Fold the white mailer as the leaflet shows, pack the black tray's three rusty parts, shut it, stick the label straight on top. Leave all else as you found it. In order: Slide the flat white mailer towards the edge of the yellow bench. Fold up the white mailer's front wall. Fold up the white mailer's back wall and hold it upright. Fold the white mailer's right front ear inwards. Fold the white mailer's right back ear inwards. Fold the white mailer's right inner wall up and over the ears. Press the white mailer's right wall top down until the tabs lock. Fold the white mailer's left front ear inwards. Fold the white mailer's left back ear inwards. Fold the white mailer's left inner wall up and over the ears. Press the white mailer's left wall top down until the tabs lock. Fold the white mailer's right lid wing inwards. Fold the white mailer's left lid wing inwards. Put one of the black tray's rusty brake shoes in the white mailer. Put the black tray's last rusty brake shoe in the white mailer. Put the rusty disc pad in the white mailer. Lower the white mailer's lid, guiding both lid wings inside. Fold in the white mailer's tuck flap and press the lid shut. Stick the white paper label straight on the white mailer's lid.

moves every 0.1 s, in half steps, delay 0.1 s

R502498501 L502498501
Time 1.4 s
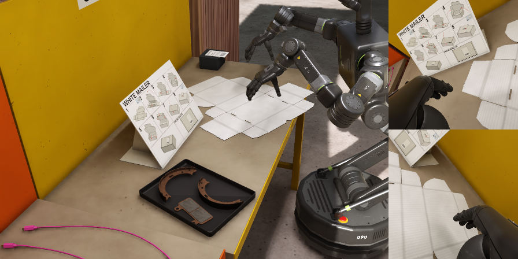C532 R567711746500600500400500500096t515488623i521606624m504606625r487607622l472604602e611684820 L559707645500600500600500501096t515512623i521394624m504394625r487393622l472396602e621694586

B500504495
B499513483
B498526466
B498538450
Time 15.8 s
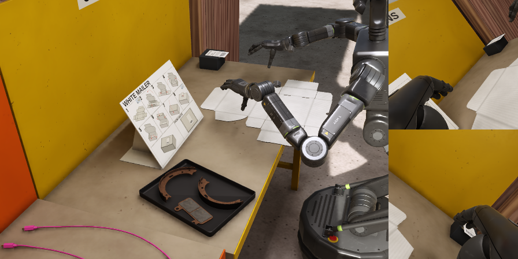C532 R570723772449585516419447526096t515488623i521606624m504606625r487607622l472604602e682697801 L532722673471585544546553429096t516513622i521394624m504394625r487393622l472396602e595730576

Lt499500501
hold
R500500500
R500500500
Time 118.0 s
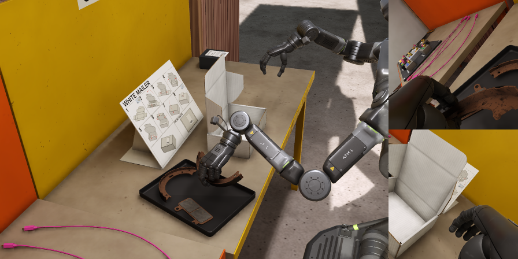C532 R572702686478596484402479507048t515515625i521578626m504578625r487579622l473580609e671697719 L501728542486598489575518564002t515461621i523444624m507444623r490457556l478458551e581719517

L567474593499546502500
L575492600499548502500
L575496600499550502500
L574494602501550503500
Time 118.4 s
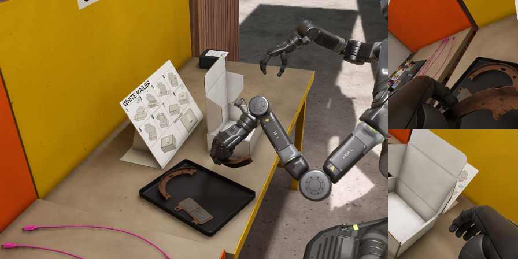C532 R572702686478596484402479507048t515515625i521578626m504578625r487579622l473580609e671697719 L513721559481598493590520540002t515461621i523444624m507444623r490457556l478458551e582721517

L575494600501550503500e508514517
L572494601500548504500e503510523
L567494603498546504500e498510532
L553494610499540502500t501481492i498516493e491508553
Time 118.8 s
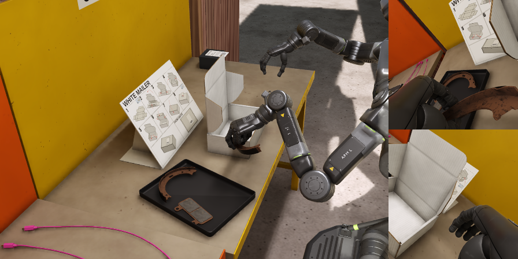C532 R572702686478596484402479507048t515515625i521578626m504578625r487579622l473580609e671697719 L527721580477597499597523507002t515461621i523444624m507444623r490457556l478458551e584724521

L540496615500532500500e486504568
L528498621500524500500e485500581
L519496621502520501500t502480492i496513494
L513496620502520501500
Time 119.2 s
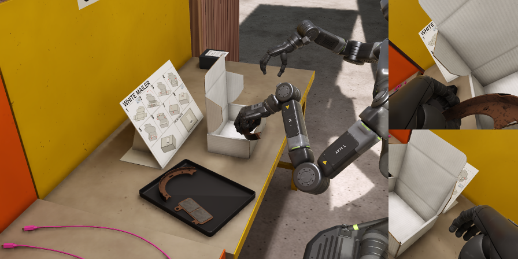C532 R572702686478596484402479507048t515515625i521578626m504578625r487579622l473580609e671697719 L536720604476597504596524484002t514461621i525445623m507444623r490457556l478458551e582725534

L507498620502518501500
L484498616501514503500
L459500609501510503500
L433500599
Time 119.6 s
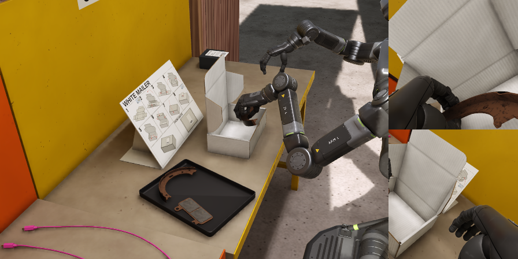C532 R572702686478596484402479507048t515515625i521578626m504578625r487579622l473580609e671697719 L536720628476597507593525473002t514461621i524445624m507444623r490457556l478458551e580722552

L425500582e483452567
L445498547
L475498515
hold
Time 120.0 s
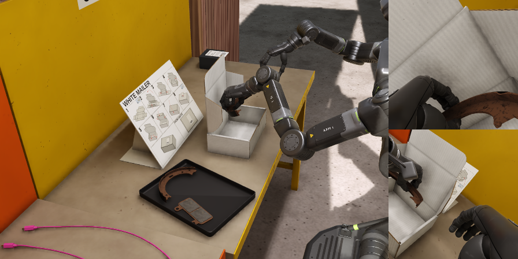C532 R572702687478596484402479507048t515515625i521578626m504578625r487579622l473580609e671697719 L524721645476597507592525470002t514461621i524445624m507444623r490457556l478458551e577714565

L501496494
hold
Lt503480492i496514494
hold
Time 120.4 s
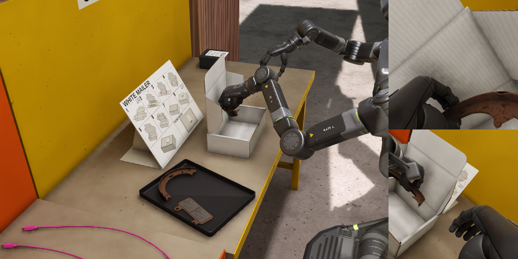C532 R572702686478596484402479507048t515515625i521578626m504578625r487579622l473580609e671697719 L523721645476597507592525471002t514461621i524445624m507444623r490457556l478458551e577714565

L500498496
L500498496i498516493
hold
hold
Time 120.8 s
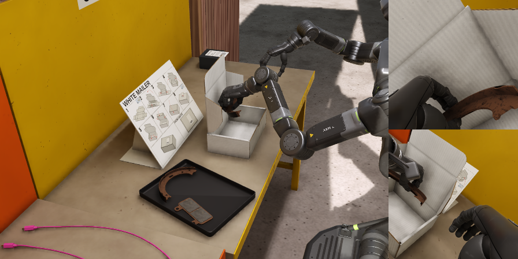C532 R572702686478596484402479507048t515515625i521578626m504578625r487579622l473580609e671697719 L523721645476597507592525471002t515462621i522444624m507445623r490457556l478458551e577714565

L499536497
L499576497
L500594496499498497500
L500576496
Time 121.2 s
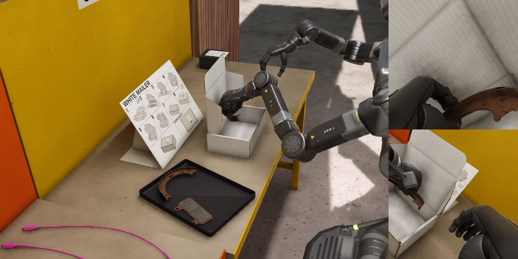C532 R572702686478596484402479507048t515515625i521578626m504578625r487579622l473580609e671697719 L523729645476597507592525471002t515462621i522444624m507445623r490457556l478458551e579717563

L501562498
L501546498
L501524498
L502506496
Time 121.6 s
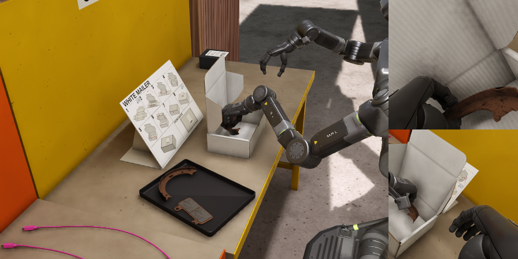C532 R572702686478596484402479507048t515515625i521578626m504578625r487579622l473580609e671697719 L523742645477597507593524471002t515462621i522444624m507445623r490457556l478458551e583722562

L502498496
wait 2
L501500498
L501504498
L501508498e497500497
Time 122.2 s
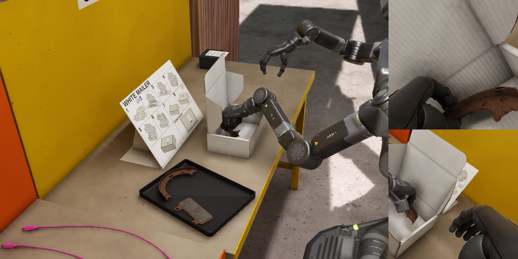C532 R572702686478596484402479507048t515515625i521578626m504578625r487579622l473580609e671697719 L523744645477597507593524471002t515462621i522444624m507445623r490457556l478458551e583722562

L501508498t502481493
L501508498
L501508498
L501510498
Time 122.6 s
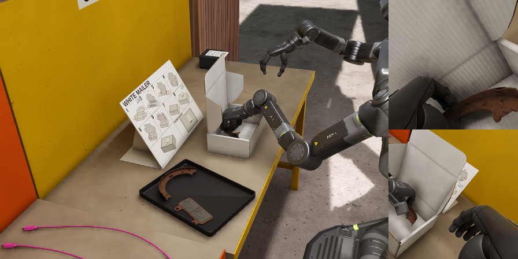C532 R572702686478596484402479507048t515515625i521578626m504578625r487579622l473580609e671697719 L522746645477597507593524471002t515462621i522445624m507445623r490457556l478458551e583723561

L502510496
L502510496
L502510496
L501506498
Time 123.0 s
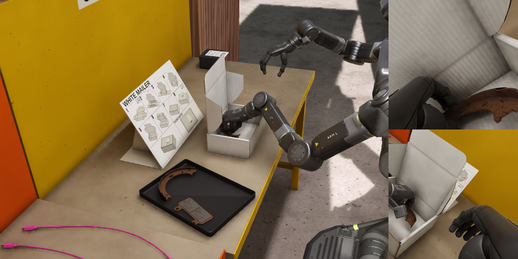C532 R572702686478596484402479507048t515515625i521578626m504578625r487579622l473580609e671697719 L523749645477597507593524471002t515462621i522445624m507445623r490457556l478458551e584723561

L501502498
hold
hold
L502498496499500497500t501490497i499508497m499506498
L503498497498500495500t500501500i500501500m500501500
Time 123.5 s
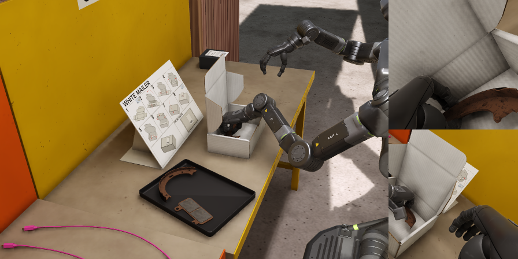C532 R572702686478596484402479507048t515515625i521578626m504578625r487579622l473580609e671697719 L523750645477597507593524471002t515462621i522445624m507445623r490457556l478458551e584724561

L503496497499500493500i500499500m500499500
L505496498499500493500t500502500i500499499m500499499
L503496497497500492500t500502500i500499499m500498499
L503496497497500492500t500502500i500498500m500498500
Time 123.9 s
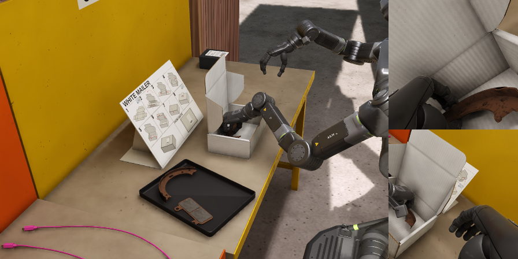C532 R572702686478596484402479507048t515515625i521578626m504578625r487579622l473580609e671697719 L523750645481598506594520471007t515464622i523442624m506443623r490457556l478458551e584723562

L503496497497500492500t500511501i500490501m500488501r500502503l500501503
L503496497499500493500t500520502i501483501m500479501r500503504
L502496496499500493500t501525502i501483501m500475501r500502506l501502506
L503498495497500492500t501524501m500478500
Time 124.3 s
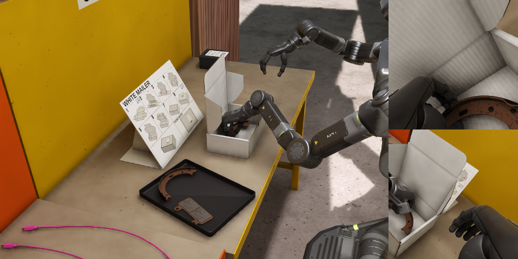C532 R572702686478596484402479507048t515515625i521578626m504578625r487579622l473580609e671697719 L524750645486599504594515471026t515473623i523432625m506432624r490459559l478459553e583722563

L502500496497500492500t501519500m500484500l500500503
L502500496498500495500r500500502l500500502
L505488494t499498501m500501501r500500504l501500502
L510472493i500499500r500500503
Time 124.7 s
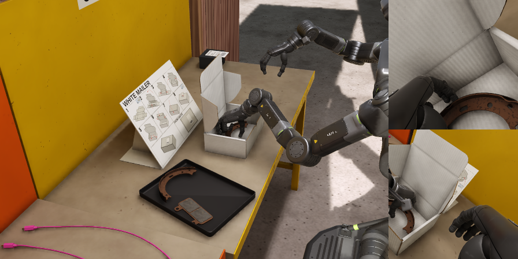C532 R572702686478596484402479507048t515515625i521578626m504578625r487579622l473580609e671697719 L525749644491600503595510471064t516496624i524422625m506412624r490460563l478461558e583721564

L509446495502500505500m500505500
L502424496502500510500t500496500m500505500
L490402502505500518500t500497499m500505500e478474501
L482396505509500524500t500496499e475470502
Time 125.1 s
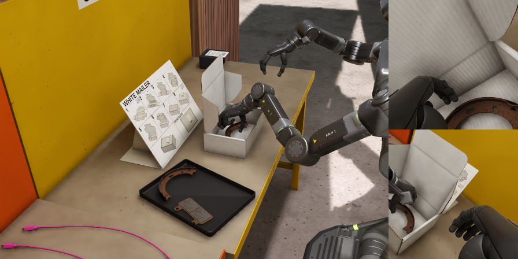C532 R572702686478596484402479507048t515515625i521578626m504578625r487579622l473580609e671697719 L526740644488599503595513471057t515491625i524421625m506417625r490460566l479461559e581720564

L487428505507500519500t500497500i500502500
L496470500t501486499i499507500m500506499r500500498l500500499
Lt500496500i500501500m500502500r499500500l500500501
Lt500502500i500497500m500499500r500500501l500500501
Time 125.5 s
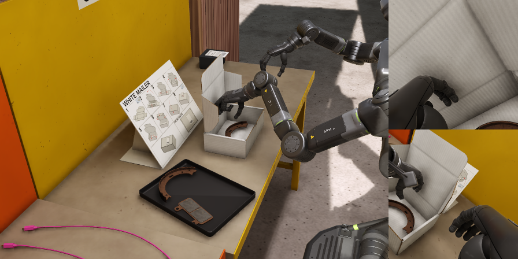C532 R572702686478596484402479507048t515515625i521578626m504578625r487579622l473580609e671697719 L523726645476597507593525472046t515484624i524424625m506421625r490460565l479461559e578716564

Lm500497501r500500501
L519490478500502500500t500501500i500501500m500501500
L550476444499506497500t500490500i500505500m500505500r500500499l500500499
L565468411498510495500t500498500i500502500m500502500r500501500l500501500e493518420
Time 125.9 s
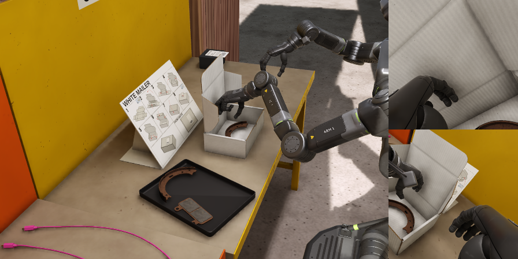C532 R572702686478596484402479507048t515515625i521578626m504578625r487579622l473580609e671697719 L524726644477597507592525471048t515485624i524422625m506421625r490460566l479461560e578716563

L555470389498512495500t500498500i500501500m500501500r500501500l500501500e489512400
L531480375496512494500t501487497i499508499m500507498r500500499l500500499e492508388
L504490372496512494500t500499500i500502500m500502500r500499500l500499500
L485492370498510495500t500494500i500503500m500504500r500499500l500499499
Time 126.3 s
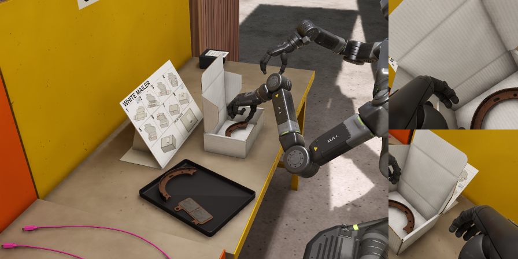C532 R572702686478596484402479507048t515515625i521578626m504578625r487579622l473580609e671697719 L534720624480598508591522464035t515477624i523427625m506426625r490460566l478461559e577720544

L477494368498510495500t499507501i501497500m500498501r500500501l501500501
L464492371499510497500
L446492383499508497500
L425490395498508499500
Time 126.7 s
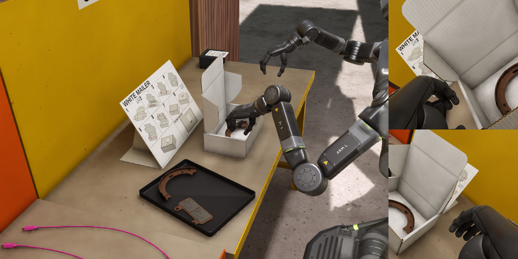C532 R572702686478596484402479507048t515515625i521578626m504578625r487579622l473580609e671697719 L530719599483598508588519457036t515478624i524427625m506427625r490460566l479461560e579719521

L407490411498506499500
L398490420500506500500
L394490425500506500500
L394490425500506500500
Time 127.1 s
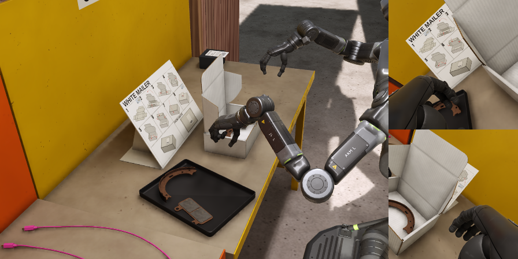C532 R572702686478596484402479507048t515515625i521578626m504578625r487579622l473580609e671697719 L512718580484598508586518453038t515480624i524426625m506426625r490460566l479461560e580713508

L394490425501506503500
L394488425501504503500
L396490424499504502500
L397490426500506500500
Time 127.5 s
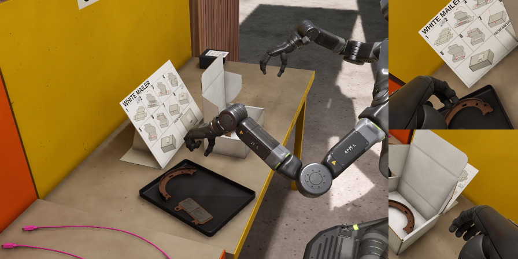C532 R572702686478596484402479507048t515515625i521578626m504578625r487579622l473580609e671697719 L491716565485598509584518449038t515480624i524426625m506426625r490460566l479461560e576706507

L398490429499506502500
L418490443499504502500
L457494469
hold
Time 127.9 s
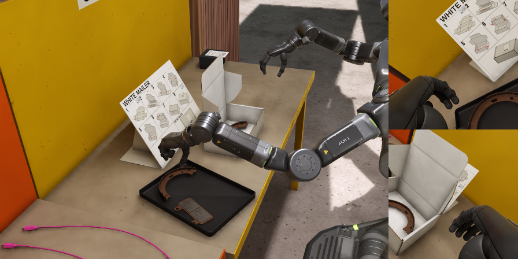C532 R572702686478596484402479507048t515515625i521578626m504578625r487579622l473580609e671697719 L471715551485598510582518446038t515480624i524426625m506426625r490460566l479461560e568696513

hold
hold
hold
hold
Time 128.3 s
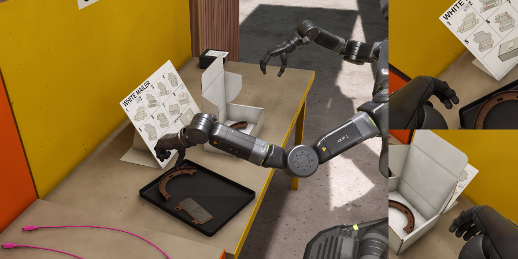C532 R572702686478596484402479507048t515515625i521578626m504578625r487579622l473580609e671697719 L469715550485598509582518446038t515480624i524426625m506426625r490460566l479461560e567695514

hold
L503496503
hold
hold
hold
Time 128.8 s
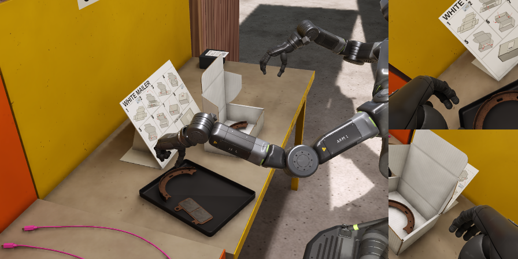C532 R572702686478596484402479507048t515515625i521578626m504578625r487579622l473580609e671697719 L469715550485598509582518446038t515480624i524426625m506426625r490460566l479461560e567695514

L488528536
L474558572500498500500
L467580597500496500500
L467580591
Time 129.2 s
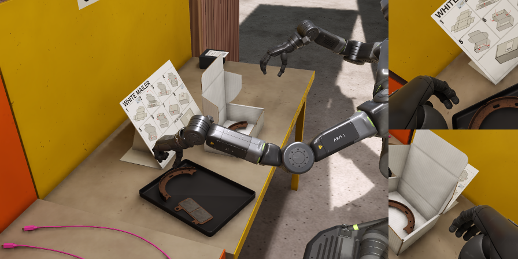C532 R572702686478596484402479507048t515515625i521578626m504578625r487579622l473580609e671697719 L466722559485598509583517447038t515480624i524426625m506426625r490460566l479461560e565695520

L478592567
L490600537499498502500
L496582514
L498548504
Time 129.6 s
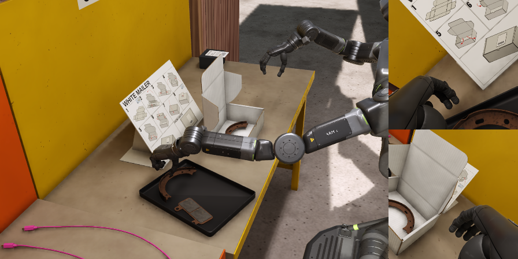C532 R572702686478596484402479507048t515515625i521578626m504578625r487579622l473580609e671697719 L461741571485598509584517448038t515480624i524426625m506426625r490460566l479461560e563697534

L500518500
L503508499
L510502493
L516500490
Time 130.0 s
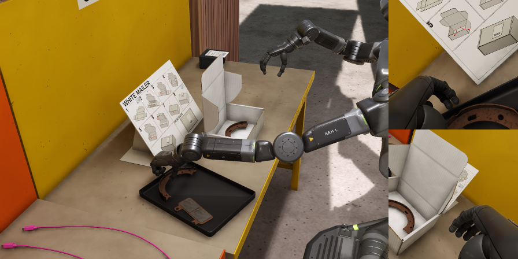C532 R572702686478596484402479507048t515515625i521578626m504578625r487579622l473580609e671697719 L461746571484598509584518448038t515480624i524426625m506426625r490460566l479461560e563697537

L519498487
L518502490
L510512493
L505524498
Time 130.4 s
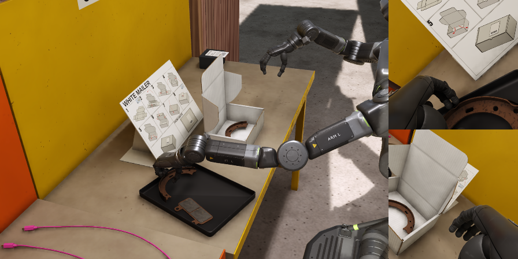C532 R572702686478596484402479507048t515515625i521578626m504578625r487579622l473580609e671697719 L464746569484598509584518448039t515480624i524426625m506426625r490460566l479461560e566702532

L504520500i500501500m500501500
L502510501i500500501
L502506501
Lt501497500m500501500l500500499
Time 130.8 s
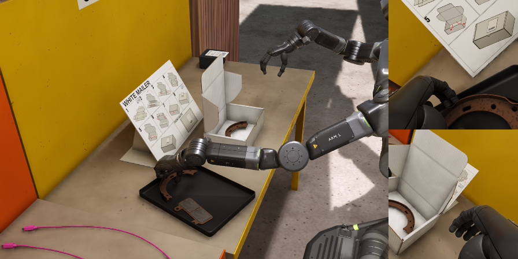C532 R572702686478596484402479507048t515515625i521578626m504578625r487579622l473580609e671697719 L464749569484598509584518448037t515480624i524427625m506427625r490460566l479461560e566703533

Lt501492499i499502499m500503499r500500497l500500498
Lt502483497i499507498m500507498l500500497
Lt502475492i499512497m500511496r500500497
Lt503474490i499513497m499512496r500500497l501500497
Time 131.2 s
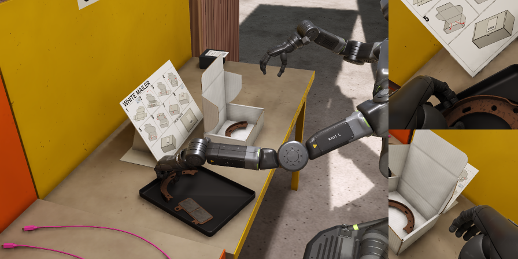C532 R572702686478596484402479507048t515515625i521578626m504578625r487579622l473580609e671697719 L464749569484598509584518448021t516468622i523432624m506432623r490460564l479461557e566703533

Lt502480492r500500497
Lt502478492i498515496m499515496r500500497l501499498
Lt502478491i498516496r500500497l500500498
Lt502476490i499516496m500516495l500500498
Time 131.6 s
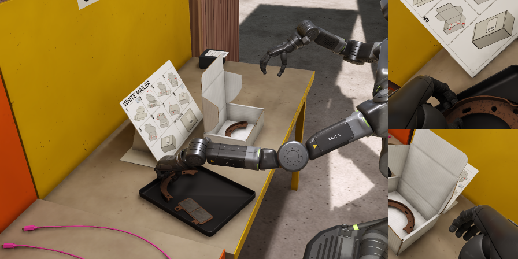C532 R572702686478596484402479507048t515515625i521578626m504578625r487579622l473580609e671697719 L464749569484598509583519448017t516465622i523433624m505434624r490460560l479460554e566703533

L503504499t502474489i499516495r500499498l500500498
hold
hold
Li498515495r499499499l500499499
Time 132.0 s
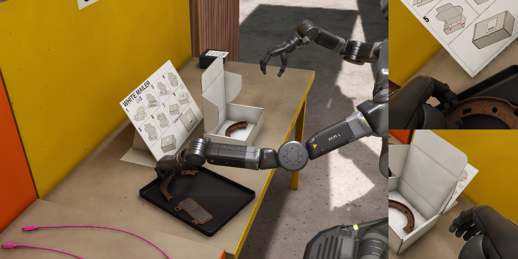C532 R572702686478596484402479507048t515515625i521578626m504578625r487579622l473580609e671697719 L464749569484598509584518448017t516466622i524434625m506434624r490459558l479460552e566703533

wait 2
L501500498r500499499l500499499
L503496499
L503490499
L503482497
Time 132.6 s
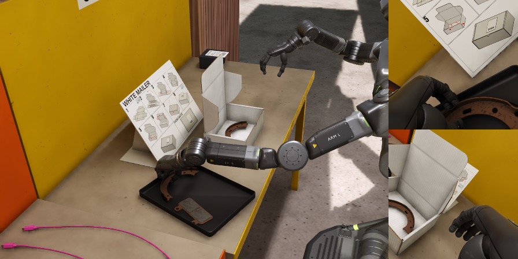C532 R572702686478596484402479507048t515515625i521578626m504578625r487579622l473580609e671697719 L464749569485598509584518448017t516466622i523434625m506434624r490458556l478459551e566703533

L501468498
L503454499
L502420501
L508392502
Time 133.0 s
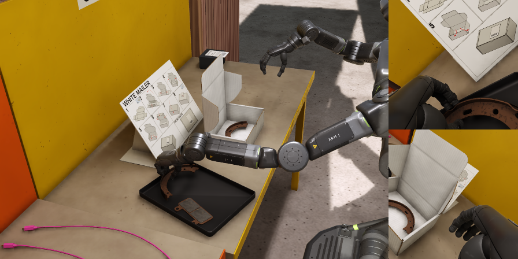C532 R572702686478596484402479507048t515515625i521578626m504578625r487579622l473580609e671697719 L464743569485598509584518448017t516467623i523435624m506435624r490458556l478459551e566702531

L533386509500498500500e500486461
L564410518501496498500e513508447
L595446528499492497500
L613476537499492497500
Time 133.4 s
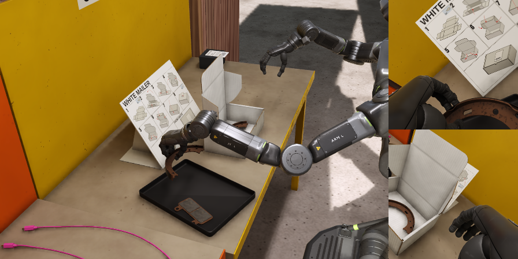C532 R572702686478596484402479507048t515515625i521578626m504578625r487579622l473580609e671697719 L472723572484598509585518450017t516467623i523435624m506435624r490458556l478459551e567700524

L620494540500490496500
L622496541500490496500
L621496538500490496500
L622496541499492497500
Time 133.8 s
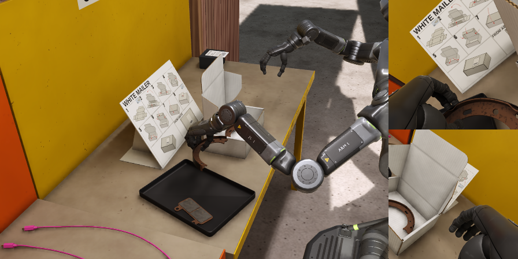C532 R572702686478596484402479507048t515515625i521578626m504578625r487579622l473580609e671697719 L496721579485599507588516456017t516467623i523435624m506435624r490458556l478459551e574709515

L623496539499492497500
L620496542500492496500
L612496554500490496500
L600496570500492496500
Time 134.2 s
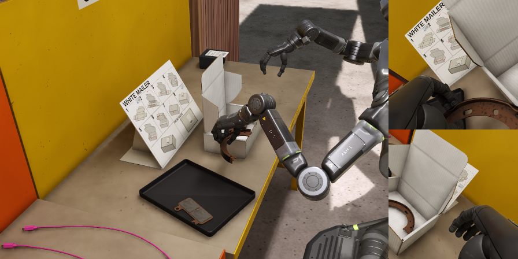C532 R572702686478596484402479507048t515515625i521578626m504578625r487579622l473580609e671697719 L519721587486599506591515461017t516467623i523435624m506435624r490458556l478459551e579715513

L572496592499494497500
L545496613499494497500
L528498625
L521498626499496497500
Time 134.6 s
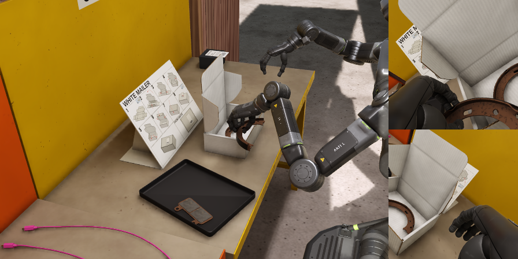C532 R572702686478596484402479507048t515515625i521578626m504578625r487579622l473580609e671697719 L532720607487599505593514466017t516467623i523435624m506435624r490458556l478459551e577719528

L511498624
L501498622500498500500e485464601
L478500615e480450587
L458500602502498501500e484448578
